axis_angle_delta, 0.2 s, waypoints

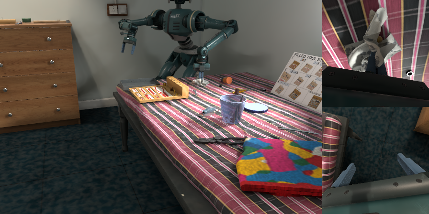R 444 -195 178, 34 0 -94, 0 -100 0, 110. L 312 461 34, 0 0 -100, -66 75 0, 2. Base. Camera 2015 1656 575, -69 -64 -34, -68 73 0

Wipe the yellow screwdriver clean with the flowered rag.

right position: 0.0 0.0 0.0
left position: -0.8 -0.7 -0.2; rotation: 0.62 -0.73 -0.29 0.2; gripper: 0.0
